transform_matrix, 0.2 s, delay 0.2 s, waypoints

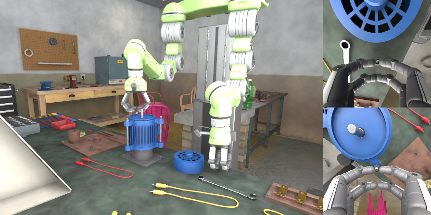R 478 -82 172, -6 -6 -100, 69 -72 0, 8, tips 19 -12 131, 18 12 131, -18 7 129, -18 -7 130. L 435 296 20, -1 8 -100, -98 -22 0, 6, tips 19 11 132, 18 -11 130, -18 -6 131, -18 6 130. Base. Camera 1076 573 356, -75 -64 -18, -65 76 1
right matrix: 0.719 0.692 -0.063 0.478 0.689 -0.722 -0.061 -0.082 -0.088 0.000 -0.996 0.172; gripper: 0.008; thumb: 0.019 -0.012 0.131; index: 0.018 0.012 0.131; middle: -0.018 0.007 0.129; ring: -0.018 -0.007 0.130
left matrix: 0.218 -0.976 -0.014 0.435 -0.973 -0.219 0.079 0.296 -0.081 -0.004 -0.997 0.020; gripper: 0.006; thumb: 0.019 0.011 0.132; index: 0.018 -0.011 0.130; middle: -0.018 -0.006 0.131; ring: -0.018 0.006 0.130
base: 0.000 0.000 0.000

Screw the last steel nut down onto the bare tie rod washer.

right matrix: -0.032 0.999 0.001 0.492 0.995 0.032 -0.090 -0.089 -0.090 -0.002 -0.996 0.172; gripper: 0.016; thumb: 0.019 -0.016 0.131; index: 0.018 0.015 0.131; middle: -0.018 0.015 0.131; ring: -0.018 -0.013 0.130
left matrix: 0.426 -0.904 -0.035 0.435 -0.901 -0.427 0.075 0.296 -0.082 0.000 -0.997 0.100; gripper: 0.000; thumb: 0.019 0.007 0.128; index: 0.018 -0.005 0.126; middle: -0.018 0.000 0.127; ring: -0.018 -0.001 0.127
base: -0.001 0.000 0.000
